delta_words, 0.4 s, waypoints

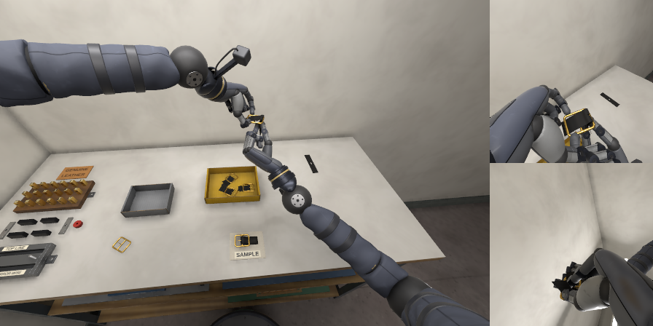R 40 315 445, 6 -56 82, -100 3 9, 0, tips 14 38 125, 17 51 125, 7 45 65, -10 42 58, -22 41 53. L 19 301 458, 45 88 -12, -24 -1 -97, 21, tips 17 -22 107, 17 -70 108, 6 -45 63, -10 -43 57, -22 -42 51. Base. Head 0 46. Camera 621, 0 72 69, 100 0 0

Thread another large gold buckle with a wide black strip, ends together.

R left 4 tipaway 1 tipleft 11 open 1t501510497i501492497m500500500r500500500l501500500 L down 1 close 15t501493497i501509496m500500500r500501501l501501501 B500500500 E500498
